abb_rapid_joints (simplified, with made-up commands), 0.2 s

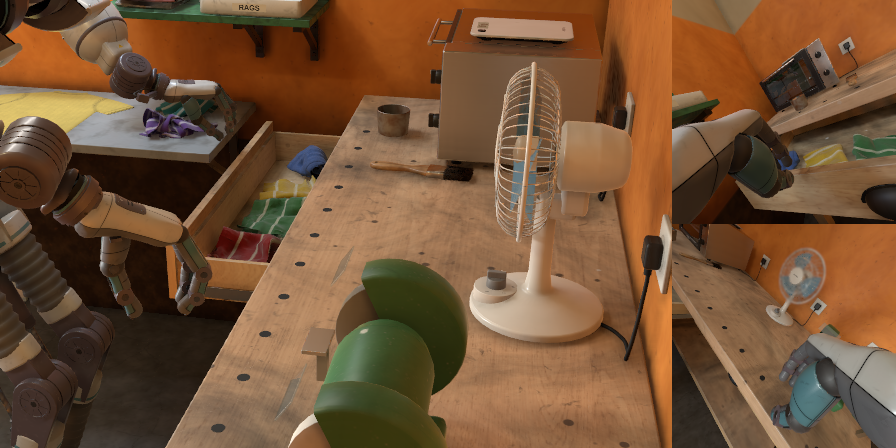R joints 109 104 -95 113 103 -41 -23, 532 -567 1003, 8 4 -100, 90 42 9, 43, tips 21 26 153, 30 90 155, 6 90 155. L joints 108 128 -146 141 -52 -46 122, 288 514 853, 46 14 -88, -78 -40 -47, 7, tips 22 -43 153, 30 -70 155, 6 -71 155. Torso joints 477. Base. Camera 956 -1598 1614, -16 89 -42, 98 18 1
T_ROB_R: MoveAbsJ [108.8,103.5,-94.9,113.5,102.6,-41.1,-22.9], v10, fine, tool0;
T_ROB_R: g_MoveTo 43.3;
T_ROB_R: Set_thumb [20.9,26.2,153.4];
T_ROB_R: Set_index [29.9,89.6,154.6];
T_ROB_R: Set_middle [5.8,90.3,154.7];
T_ROB_L: MoveAbsJ [108.1,127.8,-146.3,140.6,-51.6,-46.2,122.2], v10, fine, tool0;
T_ROB_L: g_MoveTo 6.5;
T_ROB_L: Set_thumb [21.8,-43.5,153.2];
T_ROB_L: Set_index [30.0,-70.1,155.0];
T_ROB_L: Set_middle [5.6,-70.7,154.6];
Set_torso [476.8];
Set_base [0.0,0.0,0.0];

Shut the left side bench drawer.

T_ROB_R: MoveAbsJ [108.7,103.5,-95.0,113.4,102.7,-41.0,-23.0], v10, fine, tool0;
T_ROB_R: g_MoveTo 43.7;
T_ROB_R: Set_thumb [21.1,26.5,153.4];
T_ROB_R: Set_index [29.9,89.7,154.6];
T_ROB_R: Set_middle [5.8,89.7,154.7];
T_ROB_L: MoveAbsJ [98.0,117.4,-146.0,139.8,-58.0,-58.9,134.0], v300, fine, tool0;
T_ROB_L: g_MoveTo 2.7;
T_ROB_L: Set_thumb [21.8,-46.7,152.8];
T_ROB_L: Set_index [30.0,-68.3,154.5];
T_ROB_L: Set_middle [5.6,-68.6,154.5];
Set_base [0.0,0.1,0.0];
